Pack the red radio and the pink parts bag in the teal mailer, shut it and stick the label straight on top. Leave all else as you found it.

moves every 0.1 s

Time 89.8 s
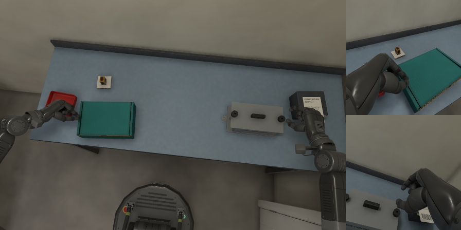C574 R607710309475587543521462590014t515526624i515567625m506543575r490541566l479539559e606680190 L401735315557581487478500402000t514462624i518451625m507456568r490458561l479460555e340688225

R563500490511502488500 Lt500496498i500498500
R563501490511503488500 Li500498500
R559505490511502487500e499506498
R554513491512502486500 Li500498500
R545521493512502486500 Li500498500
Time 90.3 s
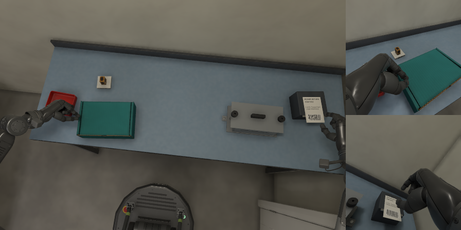C574 R642714305498578562512439578014t515526624i515567625m506543575r490541566l479539559e606683188 L401735315557581487478500402000t514462623i518451625m507456568r490458561l479460555e340688225

R527529496509502488500 Li500498500
R512532498508502490500 Li500498500
R506534499507502491500 Li500498500
R504543498508502491500 Li500498500
R501553499509502489500e475563514 Li500498500
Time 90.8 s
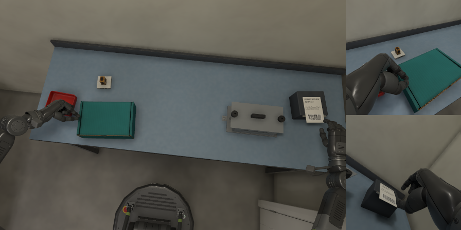C574 R649733304512568573503427568014t515526624i515567625m506543575r490541566l479539559e602702191 L401735315557581487478500402000t514462623i518451625m507456568r490458561l479460555e340688225

R500546498507502492500e475552513 Li500498500
R499524499504501496500 Li500498500
R500501500 Li500498500
Li500498500
Li500498500
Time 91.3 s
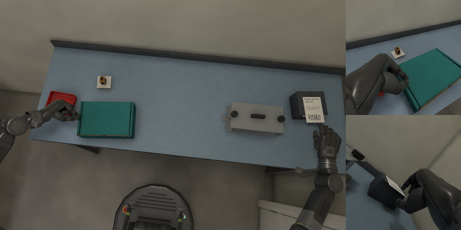C574 R649742304517563576500423564014t515526624i515567625m506543575r490541566l479539559e595715194 L401735315557581487478500402000t514462623i518451625m507456568r490458561l479460555e340688225

Li500498500
Li500498500
Li500498500
R500498501 L499500501i500498500
Li500498500
Li500498500
Li500498500
L500499499i500498500
R499499501 Li500498500
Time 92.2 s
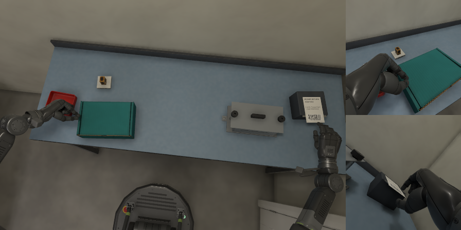C574 R649742304517563576500423564014t515526624i515567625m506543575r490541566l479539559e595715195 L401735316557581487478500402000t514462623i519451625m507456568r490458561l479460555e340688226

R499499505 Li500498500
R499499509 Li500498500
R500499512 Li500498500
R500498512 Li500498500
R499499512e494501517 Li500498500
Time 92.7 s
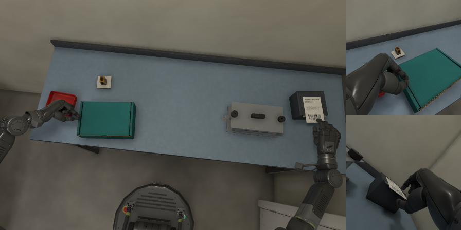C574 R649741309517563576500423564014t515526624i515567625m506543575r490541566l479539559e594715200 L401735315557581487478500402000t514462623i519451625m507456568r490458561l479460555e340688225

R499498510t500503500i500496500e494502515 Li500498500
R499498506t500508500i500495500e496502509 Li500498500
R500496501t500509500i500495500e499501502 Li500498500
R500497499t500503500i500494500e499501499 Li500498500
R500496499t500503500e499501499 Li500498500
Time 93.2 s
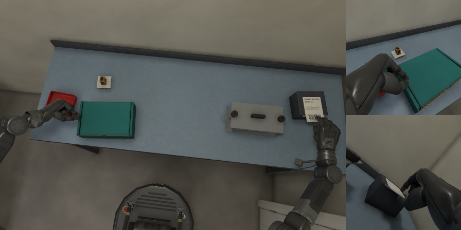C574 R649741312517563576500423564004t515534624i515562626m506543575r490541566l479539559e592715204 L401735316557581487478500402000t514462623i519451625m507456568r490458561l479460555e340688225

R500496500t500501500i500497499m500501499e499502500 Li500498500
R499496500t500499501i500499500m500501500e499501500 Li500498500
R499496500t500503500i500495500e499501500 Li500498500
Rt500504500i500496500e499501500 Li500498500
R500498499t501506500i501494500 Li500498500
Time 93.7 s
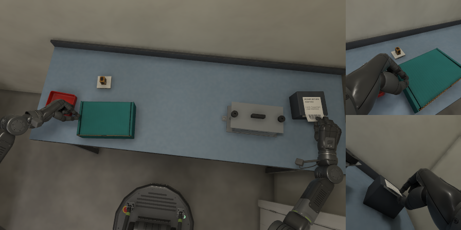C574 R649740312517563576500423564000t515536624i516556626m506544574r490541566l479539559e592716204 L401735316557581487478500402000t514462623i519451625m507456568r490458561l479460555e340688225

R500497499t500505500i501495500 Li500498500
Rt500505500 Li500498500
Rt500501499 Li500498500
Rt500505498i501493498m500500498r500500499l500500499 Li500498500
Rt501506498m500500497r500500497l501500497 Li500498500
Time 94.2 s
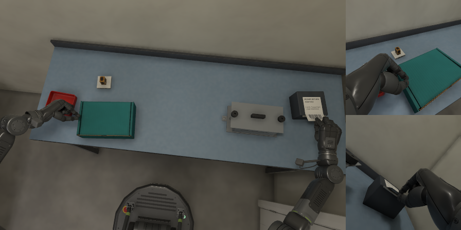C574 R649739312517563576500423564000t515538625i517553626m506544574r490541566l479539559e592716204 L401735315557581487478500402000t514462623i519451625m507456568r490458561l479460555e340688225

Rt501508498i501493498m500500497 Li500498500
Rm500500497r500500497 Li500498500
Rt500507498m500500497r500500497l500500498 Li500498500
R500500498m500500497 Li500498500
Rm500500497r500501498l500501498 Li500498500
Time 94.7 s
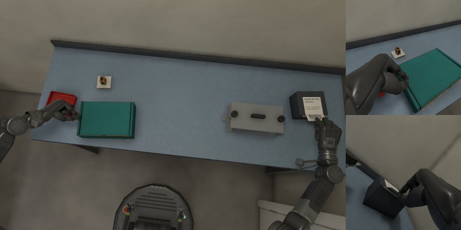C574 R649739312517563576500423564000t515539625i517552626m506544569r490541561l479539555e592716204 L401735316557581487478500402000t514462623i519451625m507456568r490458561l479460555e340688225

Rm500500497r500501498 Li500498500
Rl500501499 Li500498500
Li500498500
R500498499 Li500498500
R500492499 Li500498500
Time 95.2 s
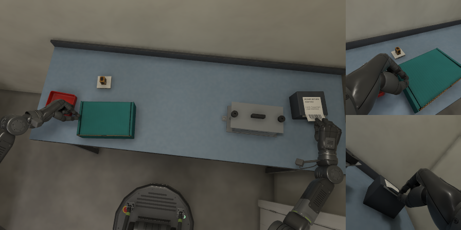C574 R649739312517563576500423564000t515539625i517552626m506544566r490542559l479540554e592716204 L401735316557581487478500402000t514462623i519451625m507456568r490458561l479460555e340688225

R499484499 Li500498500
R499477498 Li500498500
R500475498 Li500498500
R500472498 Li500498500
R499470500 Li500498500
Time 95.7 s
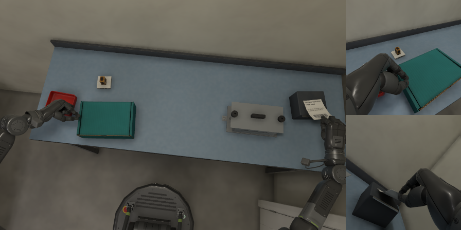C574 R649727311517563576500423564000t515540624i517551626m506544566r490542559l479540554e595713200 L401735315557581487478500402000t514462623i519451625m507456568r490458561l479460555e340688226

R499468500 Li500498500
R498467500 Li500498500
R488468503500498500500 Li500498500
R473470508500494500500 Li500498500
R457474514500491501500 Li500498500
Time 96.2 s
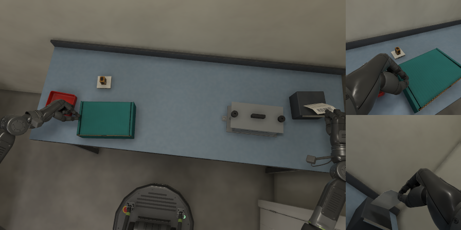C574 R642712314513563576497423564000t515540624i517551626m506544566r490542559l479540554e600705195 L401735315557581487478500402000t514462623i519451625m507456568r490458561l479460555e340688225

R447478518500489501500 Li500498500
R441482520500488501500 Li500498500
R440482521500488501500e502490508 Li500498500
R440482521500488501500 Li500498500
R441481520500488502500 Li500498500
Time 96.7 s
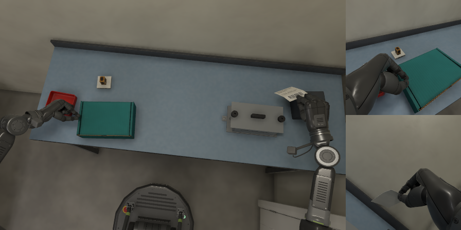C574 R614704324498564577486423563000t515540624i517551626m506544566r490542559l479540554e601700198 L401735316557581487478500402000t514462623i519451625m507456568r490458561l479460555e340688225

R440481520500487502500 Li500498500
R439481521500487501500 Li500498500
R440481521500488501500e493494526 Li500498500
R440481521500488501500e491494528 Li500498500
R439482519500488501500e489495530 Li500498500
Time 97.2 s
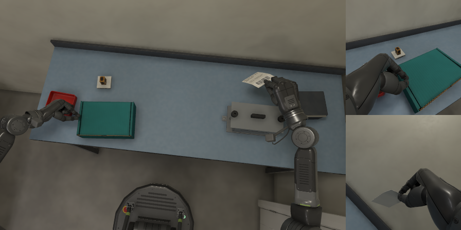C574 R583694335480564574474423559000t515540624i517551626m506544566r490542559l479540554e598698210 L401735316557581487478500402000t514462623i519451625m507456568r490458561l479460555e340688226

R438485518500487501500e486498531 Li500498500
R438488512500487502500 Li500498500
R437494506500487502500t502506498 Li500498500
R436501498500487501500 Li500498500
R436507492500487501500e489508512 Li500498500
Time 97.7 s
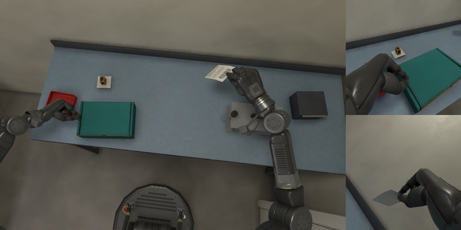C574 R549691340462564567463423552000t515540624i517551626m506544566r490542559l479540554e591699223 L400735316557581487478500402000t514462623i519451625m507456568r490458561l479460555e340688225

R437512487500488502500e491509508 Li500498500
R439513485500488502500 Li500498500
R439514484500488501500 Li500498500
R439514485500488501500 Li500498500
R438514485500488501500 Li500498500
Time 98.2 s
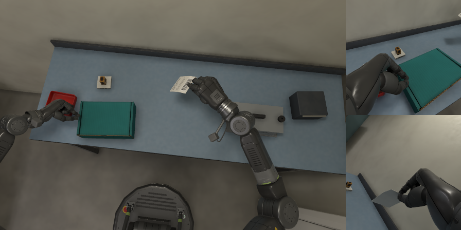C574 R512699332446563556454422542000t515540624i517551625m506544566r490542559l479540554e584705228 L400735316557581487478500402000t514462623i519451625m507456568r490458561l479460555e340688225

R438513485500488502500e479512516 Li500498500
R439513485500488502500 Li500498500
R439513485500488501500 Li500498500
R438514485500488501500 Li500498500
R438514485500487501500e467514518 Li500498500
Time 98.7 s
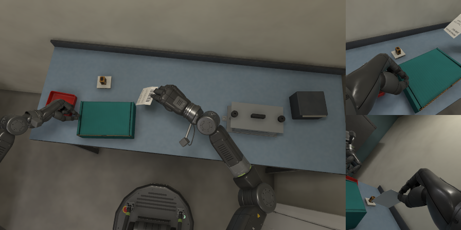C574 R482705325435562544448421533000t515540624i517551625m506544566r490542559l479540554e571712237 L400735316557581487478500402000t514462623i519451625m507456568r490458561l479460555e340688226

R439514485500488501500 Li500498500
R439513485500488501500 Li500498500
R439513484499488502500
R438513485499488502500e453511513
R439513485500488501500e451508512 Li500498500
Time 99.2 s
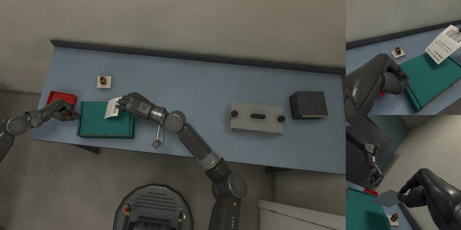C574 R446714317424560526443420520000t515540624i517551625m506544566r490542559l479540554e550719245 L400735316557581487478500402000t514462623i519451625m507456568r490458561l479460555e340688225

R438513485501488501500e447506510
R457510489500492501500
R481503494
hold
hold
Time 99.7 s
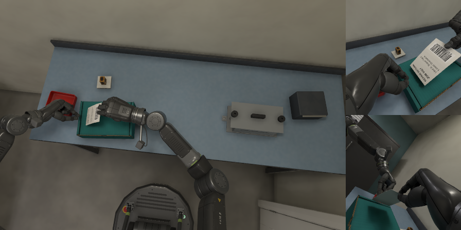C574 R431717313422559519442420515000t515540624i517551625m506544566r490542559l479540554e535721247 L400735316557581487478500402000t514462623i519451625m507456568r490458561l479460555e340688225

Li500498500
hold
R500499500
R501503500500499500500
R504508501499498500500
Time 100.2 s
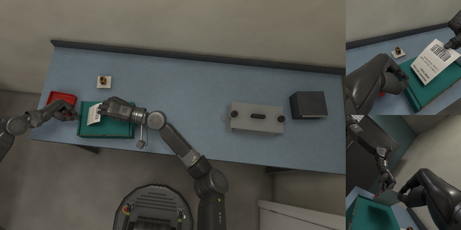C574 R431718314422560518442420514000t515540624i517551625m506544566r490542559l479540554e535721247 L400735316557581487478500402000t514462623i519451625m507456568r490458561l479460555e340688225

R506512501499498500500
R507511500
R508511499
R511511499 Li500498500
R512512499 L509499499
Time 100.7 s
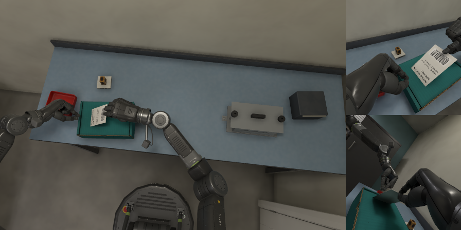C574 R435724314422560517442420514000t515540624i517551625m506544566r490542559l479540554e534724245 L400735316557581487478500402000t514462623i519451625m507456568r490458561l479460555e340688225

R512513499 L521500499
R511515499 L530501499
R509515499 L531501499
R506516499 L527503499
R505515499 L521506498
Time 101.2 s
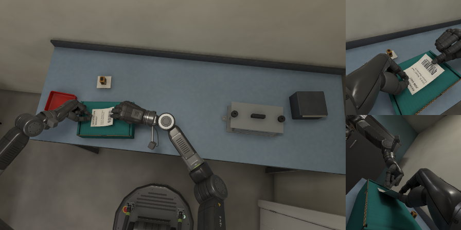C574 R440733314421560516442420514000t515540624i517551625m506544566r490542559l479540554e535728242 L414737316557581487478500402000t514462623i519451625m507456568r490458561l479460555e343690230

R503511498 L513508498
L506509498
L502509499
L501509499
L501508498t500491497i501503498
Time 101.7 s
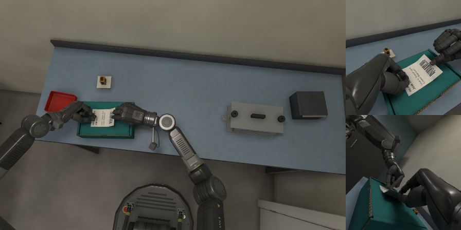C574 R440735314422560517442420514000t515540624i517551626m506544566r490542559l479540554e534729241 L416741316558581488479501402000t516462623i519451625m507456568r490458561l479460555e344691231

Lt500483492i502512493m500500499r500500499l500500499
Lt500478489i503517489m500500497r500499497l500500498
Lt500479490i500516490
Lt499482491i496512492m500500497r500499497l500499498
Lt500489495i503512494m500500497r500499497l500499498
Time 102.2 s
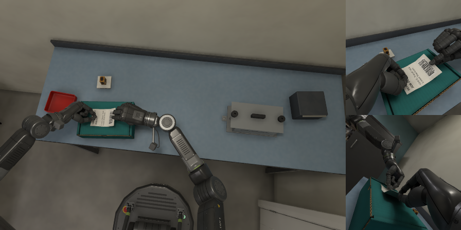C574 R440735314421560517442420514000t515540624i517551626m506544566r490542559l479540554e534729241 L417741315558581488478501402000t514457621i517449624m507456565r490457558l478459553e344692231

L499506500t500508503i501494503m500500499r499500500l501500500
R501500502 Li499496502m500500510r500502509l501502507
Lt498507503i493496501
Li496501499
hold
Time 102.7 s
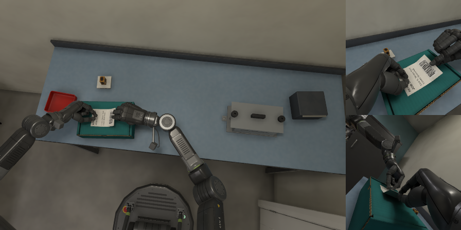C574 R440735314421560516442420514000t516540624i517551625m506544566r490542559l479540554e534729241 L416741316558581488478501402000t516461622i518447626m507456574r490459566l479461559e344692231

Lt499503502i499501500
Lt499503501i499502499
Rt500504499i500497499 Lt500494498i501511496m500500498r500500498l500500498
Rt500501500i500499500 Lt501485494i503520491m500500497r500500497
R501500501t500499500i500501500 Lt501481492i504522489m500500497l500500497
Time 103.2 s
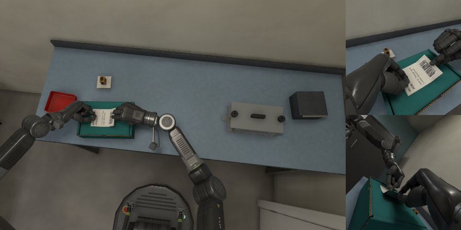C574 R440735314422560516442420514000t516539625i517551626m506544566r490542559l479540554e534729241 L416741316558581488478501402000t517460623i517451624m507456572r490459564l479461558e344692231

Rt500499500i500502501 Lm500500497r500500497
Rt500498499i500502500 Lm500500497r500500497l501499498
Rt499497500i499503500 Lt499502502i500499501m500500503r500500503l500500503
Rt499492500i499508500m500500502r500500502l500500501 Lt499500502
Rt498486500i498513500m500499505r500499504l500499503
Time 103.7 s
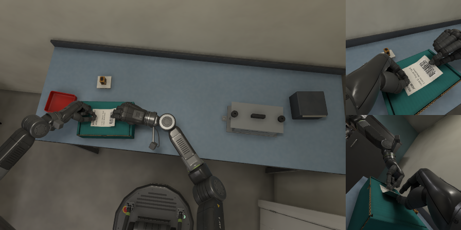C574 R440736314422560517442420514002t516533625i516557626m506544567r490541560l478540554e534729241 L416741316558581488478501402000t517460624i517449625m507456573r490459565l479461559e344692231

Rt498486499m500500502r500499505l500499504 Lt498497501
Rt498489499i499506500m500500502r500499504l500499504 Lt498496498i500506498
Rm500500502l501499502 Lt499486495i502516494m500500498r500500498l500500498
Rm500500502r500500502l501500502 Lt500478490i504524489m500500497r500500497l501500497
Rt500503501m500500502 Lt501476489i505524488m500500497
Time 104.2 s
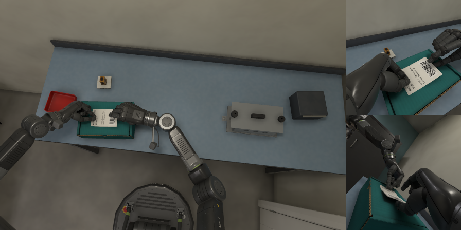C574 R440736314421560517442420514019t514520624i515565626m506544571r491540566l479539559e534729241 L416741316558581488478501402000t518459624i517450625m507456572r490459563l479461557e344692231

R501500499t501507501m500500502l500500501 Lt499481493i503518492m500500497r500500497l501499497
Rt501507501m500500502 Lt500476489i504523488m500500497r500500497
R501501500m500500502 Lm500500497l500500498
Rt500502500 Li504524488m500500497r500500497l500500498
R501501500 Lm500500497l500500498
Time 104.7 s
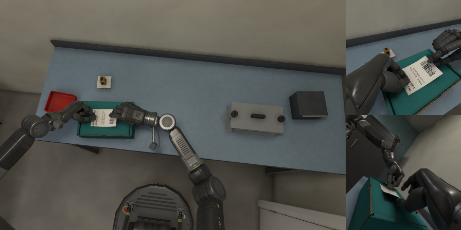C574 R440736314422560517442420514012t515527625i515565626m506543574r491540566l479539560e534729241 L416741316558581488478501402000t518459624i517450625m507456568r490459560l479460554e344692231

R501501500 Lm500500497r500499497l500499498
Lm500500497l500499498
hold
R503499500e504498502 Lm500499498r499499499l500499499
R507497500
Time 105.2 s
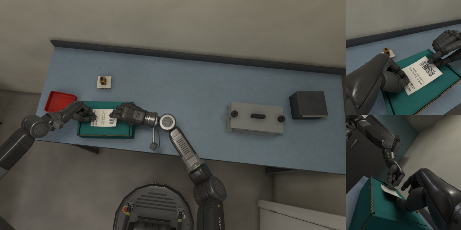C574 R441736314422560516442420514011t515528625i515565626m506543574r491540566l479539560e534729241 L416741316558581488478501402000t517459624i517450625m507455563r490458557l478459551e344692231

R512495501 Lr499499499
R516494501 Lr500499499
R520493500
R520494500
R513496500
